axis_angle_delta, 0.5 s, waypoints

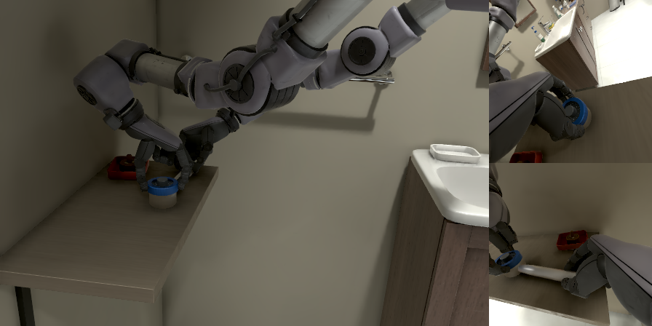R 592 19 20, -30 64 -71, 90 43 0, 14, tips 15 31 124, 21 58 125, 5 61 125, -12 43 56, -28 41 51. L 522 164 45, 1 0 -100, 54 84 0, 54, tips 16 -12 124, 24 -81 125, 5 -81 125, -12 -41 58, -27 -38 54. Base. Camera -115 749 415, 56 -75 -35, -79 -61 4

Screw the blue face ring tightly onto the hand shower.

right position: -0.3 0.0 -0.3; rotation: -0.64 0.62 0.46 0.2; gripper: 0.1; thumb: 0.3 3.1 -1.3; index: -0.1 -1.8 -0.8; middle: 0.0 -1.6 -0.8; ring: 0.0 0.0 0.0; little: 0.0 0.0 0.0
left position: -0.1 -0.2 0.0; rotation: 0.01 0.02 -1.00 20.7; gripper: 5.6; thumb: -0.1 0.1 0.0; index: 0.0 -0.1 0.0; middle: 0.0 -0.1 0.0; ring: 0.0 0.0 0.1; little: 0.0 0.1 0.0
base: 0.0 0.0 0.0
